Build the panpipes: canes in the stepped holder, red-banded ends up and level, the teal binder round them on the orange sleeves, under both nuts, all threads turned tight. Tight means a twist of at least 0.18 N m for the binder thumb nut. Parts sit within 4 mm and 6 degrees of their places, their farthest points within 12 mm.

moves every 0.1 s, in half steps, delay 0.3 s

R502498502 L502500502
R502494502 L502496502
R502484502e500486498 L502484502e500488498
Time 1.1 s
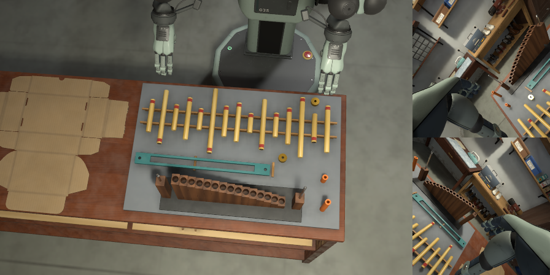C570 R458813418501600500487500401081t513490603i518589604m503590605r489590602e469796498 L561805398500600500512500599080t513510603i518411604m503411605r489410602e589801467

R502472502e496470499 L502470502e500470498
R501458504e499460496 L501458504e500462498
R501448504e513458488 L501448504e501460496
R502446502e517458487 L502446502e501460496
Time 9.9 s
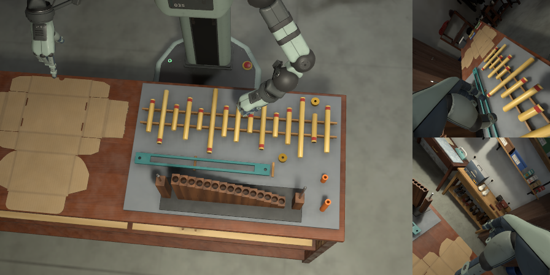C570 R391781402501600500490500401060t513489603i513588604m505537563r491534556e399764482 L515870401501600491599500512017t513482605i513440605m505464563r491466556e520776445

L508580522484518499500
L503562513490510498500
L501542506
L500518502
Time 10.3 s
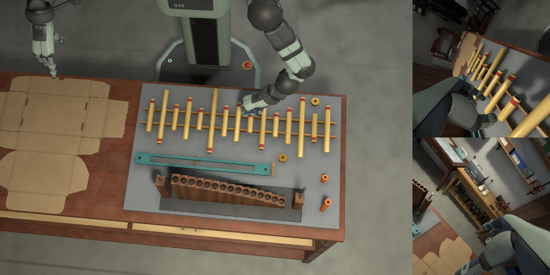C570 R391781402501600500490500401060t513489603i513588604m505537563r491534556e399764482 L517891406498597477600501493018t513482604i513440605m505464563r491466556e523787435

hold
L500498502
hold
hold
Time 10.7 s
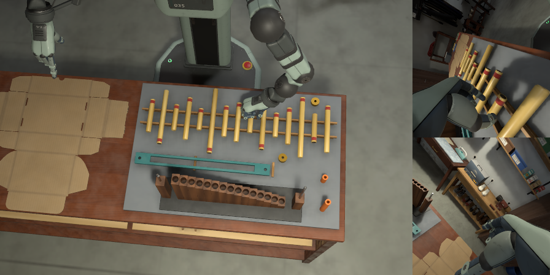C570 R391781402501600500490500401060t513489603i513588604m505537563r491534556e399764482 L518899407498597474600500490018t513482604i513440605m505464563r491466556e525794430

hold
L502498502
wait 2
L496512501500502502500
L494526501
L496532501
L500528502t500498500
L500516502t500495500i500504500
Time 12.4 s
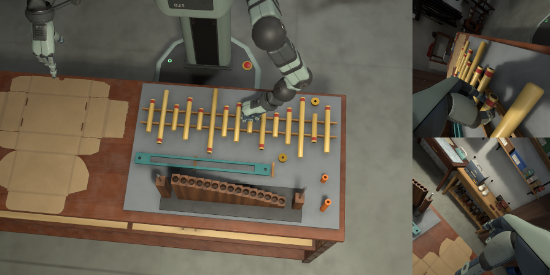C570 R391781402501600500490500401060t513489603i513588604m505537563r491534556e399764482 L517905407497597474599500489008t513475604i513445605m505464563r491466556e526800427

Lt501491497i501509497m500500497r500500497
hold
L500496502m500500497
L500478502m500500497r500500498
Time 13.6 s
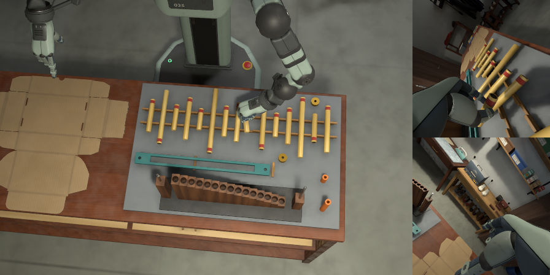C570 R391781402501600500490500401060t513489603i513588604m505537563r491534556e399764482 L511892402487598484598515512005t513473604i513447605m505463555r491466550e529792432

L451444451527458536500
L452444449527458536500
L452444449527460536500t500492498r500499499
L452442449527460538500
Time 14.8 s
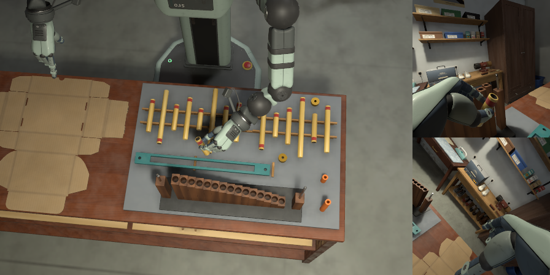C570 R391781402501600500490500401060t513489603i513588604m505537563r491534556e399764482 L478855368421561496518530594005t512473604i513447605m505462553r491464547e534787436

L464470456524468540500
L470482457518476530500
L476494458512484519500
L479504463506492509500
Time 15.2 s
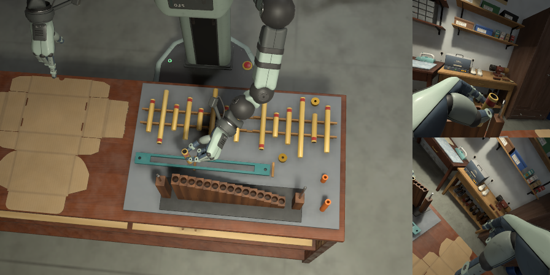C570 R391781402501600500490500401060t513489603i513588604m505537563r491534556e399764482 L469845356408536483486510598005t512473604i513447605m505462553r491464547e531787436

L484506470
L491504484
L499500496
hold
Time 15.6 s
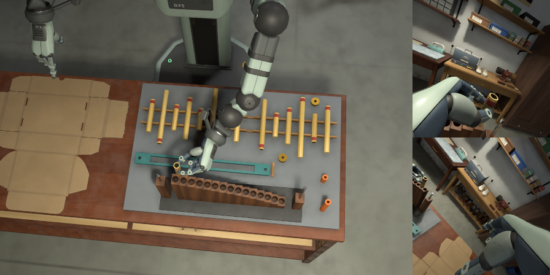C570 R391781402501600500490500401060t513489603i513588604m505537563r491534556e399764482 L463844347406526476475500597005t512473604i513447605m505462553r491464547e527791433

hold
hold
hold
L496504499
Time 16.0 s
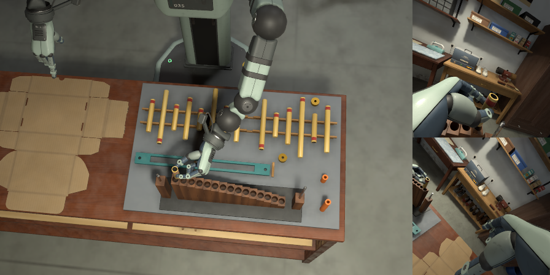C570 R391781402501600500490500401060t513489603i513588604m505537563r491534556e399764482 L462844345406526476475500597005t512473604i513447605m505462553r491464547e526793431

L493508496502500500500
L493508496502500498500
L494508499
L498508502
L500508502
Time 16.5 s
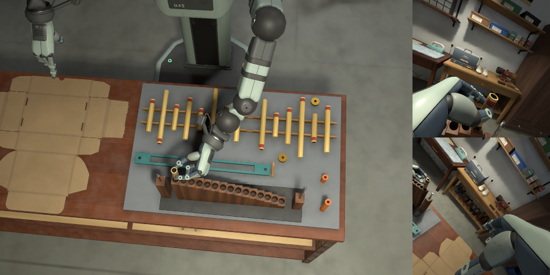C570 R391781402501600500490500401060t513489603i513588604m505537563r491534556e399764482 L462845344406526476475499597005t512473604i513447605m505462553r491464547e526794431

L502510502
L502512502
hold
hold
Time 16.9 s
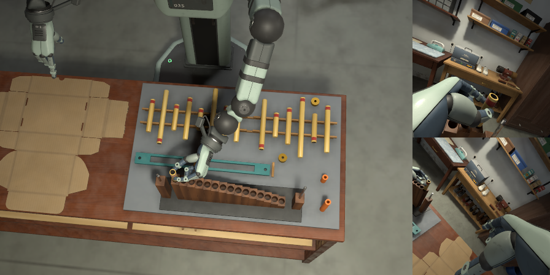C570 R391781402501600500490500401060t513489603i513588604m505537563r491534556e399764482 L461847344407527476475499597005t512473604i513447605m505462553r491464547e525795430

L502498502
hold
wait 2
L502512502
L502522502502500500500
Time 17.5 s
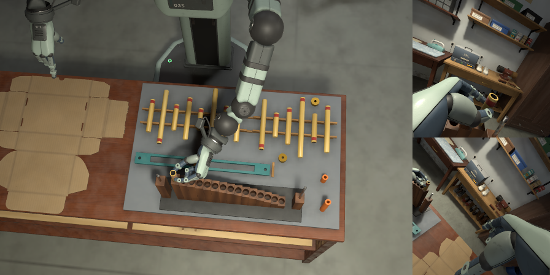C570 R391781402501600500490500401060t513489603i513588604m505537563r491534556e399764482 L461849344407527476475499597005t512473604i513447605m505462553r491464547e524796429

L502526502
L500520502t501493498i501506498
L500512502t500498500i500502500
L502502502t500501500i500499500
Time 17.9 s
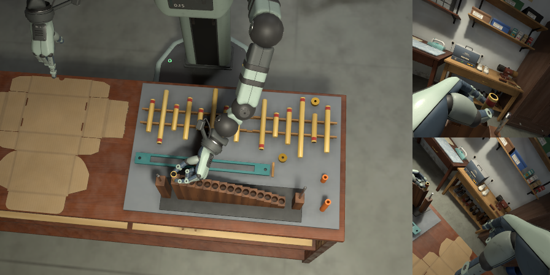C570 R391781402501600500490500401060t513489603i513588604m505537563r491534556e399764482 L461852344407527476475498597005t512473604i513447605m505462553r491464547e524798428

hold
Lt500501500i500499500
Lt500501500i500499500
Lt500503500i500497500
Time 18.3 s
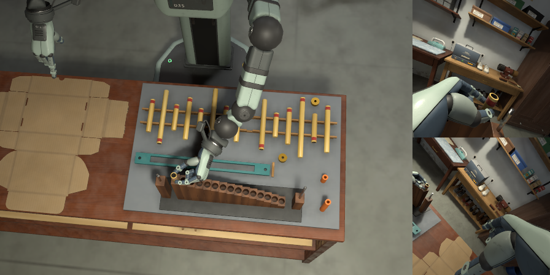C570 R391781402501600500490500401060t513489603i513588604m505537563r491534556e399764482 L461855344407527476475498597007t513474605i513446605m505462553r491464547e524800427

Lt500504500i500496500
Lt500505500i500497500m500501503r500501503
Lm500500505r500502505
L504498503m500500505r500502505
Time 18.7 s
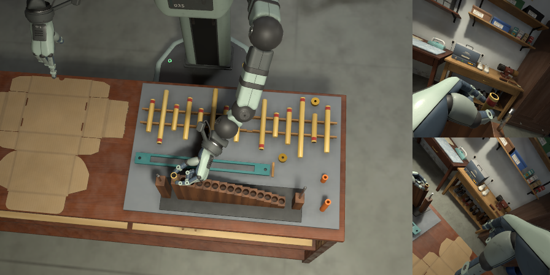C570 R391781402501600500490500401060t513489603i513588604m505537563r491534556e399764482 L461855344407527476475498597010t512476605i513444605m505462553r491464547e524800427

L521496507t500503500i500498500m500500505r500501505
L538494514498502500500i500498500m500501504
L538494524492508488500m500501503r500500503
L530496533485516476500m500500502
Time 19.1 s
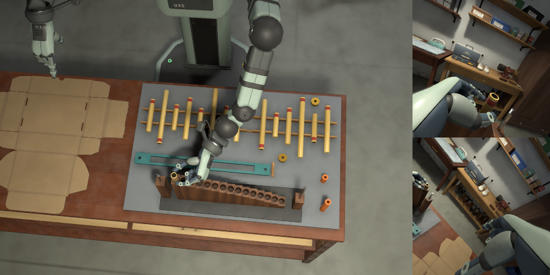C570 R391781402501600500490500401060t513489603i513588604m505537563r491534556e399764482 L461855344407527477475498597015t512480605i513442605m505463558r491466552e524800427

L517500545478524467500e491478512
L509506553476530460500
L502512558474534460500m500500501
L501518562476534460500
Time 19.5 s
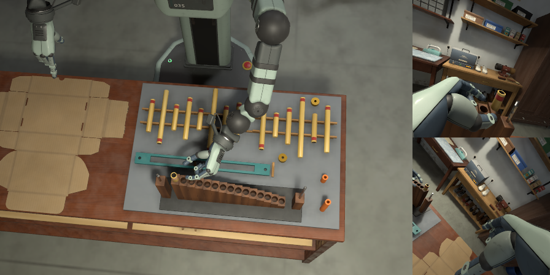C570 R391781402501600500490500401060t513489603i513588604m505537563r491534556e399764482 L469855350409537482484509598017t512482605i513440605m505464561r491467555e528796430

L501524562476534460500
L499528563473536462500
L499532565473536462500
L499534565475538462500
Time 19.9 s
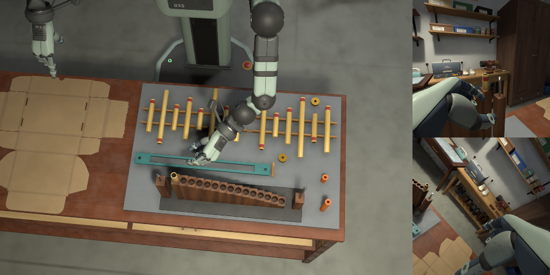C570 R391781402501600500490500401060t513489603i513588604m505537563r491534556e399764482 L470859362421561494514528595018t512482605i513440605m505464562r491466556e525791433

L499534563475538464500
L501536564475538464500
L503538564475540464500
L501538564474540466500
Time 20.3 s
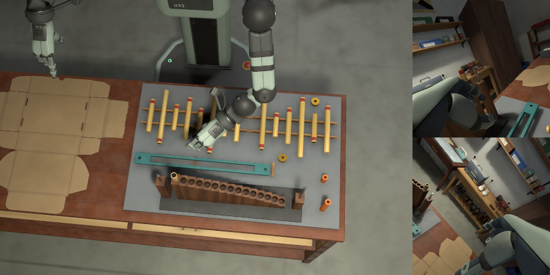C570 R391781402501600500490500401060t513489603i513588604m505537563r491534556e399764482 L470867376441581499548536580018t512482605i513440605m505464562r491466556e519788435

L501538562476540468500
L503538562476542468500
L504538560474542468500e473496511
L505538556476544468500e488492510
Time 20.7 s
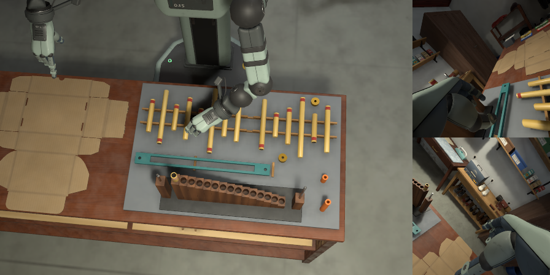C570 R391781402501600500490500401060t513489603i513588604m505537563r491534556e399764482 L471876390463593497578533554018t512482605i513440605m505464562r491466556e512786437

L507540553476544468500e501490506
L506540550476544470500e499494506
L505540542477540475500e496500501
L505544534480534477500e499508494
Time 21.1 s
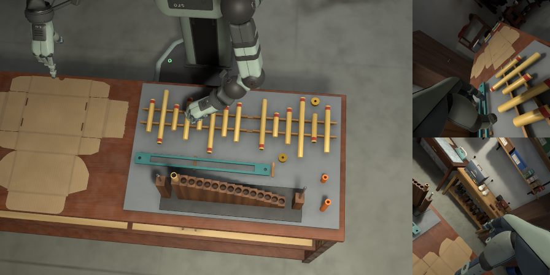C570 R391781402501600500490500401060t513489603i513588604m505537563r491534556e399764482 L472885402484598488596518520018t512482605i513440605m505464562r491466556e506785440

L504544519488520487500e510518482
L503538507497508495500e511526476
L502522502
L502506502
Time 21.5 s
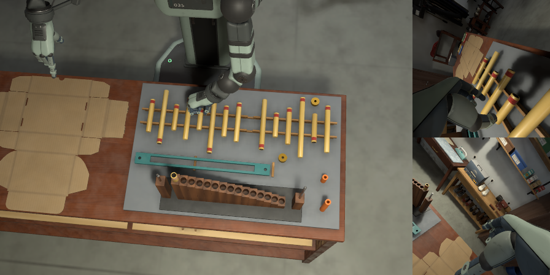C570 R391781402501600500490500401060t513489603i513588604m505537563r491534556e399764482 L474894410497597475600501491018t512482605i513440605m505464562r491466556e506785440

hold
hold
hold
L502514500
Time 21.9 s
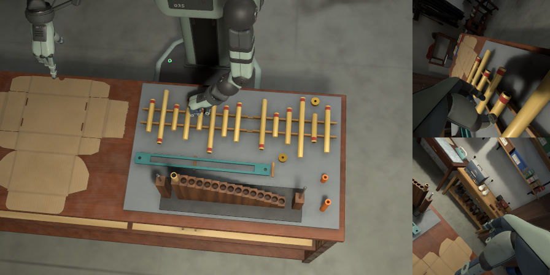C570 R391781402501600500490500401060t513489603i513588604m505537563r491534556e399764482 L474898410497597475599500489018t512482605i513440605m505464562r491466556e507788437

L502528498
L502532498
L502528500t501498500i500501500
L502516502t501494500i500504500
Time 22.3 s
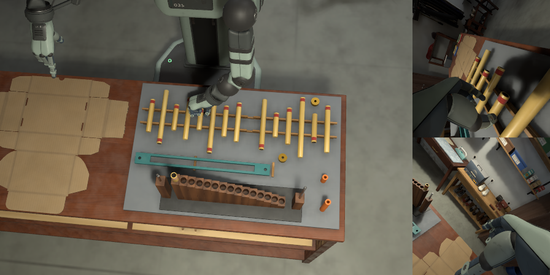C570 R391781402501600500490500401060t513489603i513588604m505537563r491534556e399764482 L474900410497597475599500489018t512482605i513440605m505464562r491466556e507789436

Lt500495500
Lt500495500i500504500
Lt500496500i500504500
Lt500496500i500504500
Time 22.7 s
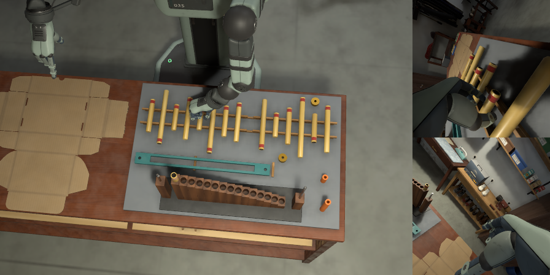C570 R391781402501600500490500401060t513489603i513588604m505537563r491534556e399764482 L474905410497597475599500489014t513479605i513442605m505464562r491466556e507794433

Lt500496500i500504500
Lt499495500i500505500
Lt500497499i500503499
Lt501493498i501507498m500500498r500500498
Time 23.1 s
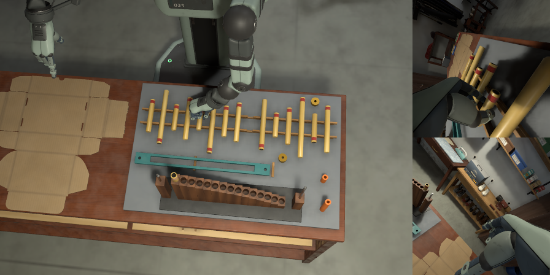C570 R391781402501600500490500401060t513489603i513588604m505537563r491534556e399764482 L474905410497597475599500489007t513474605i513446605m505463562r491466556e507794433

L502496502t501491497i501509497m500500497
L502480502r500500497
L500460500500496502500t501490497i502510497m500500497
L500452492506486509500m500500497r500500498
L500452482515474517500r500500498
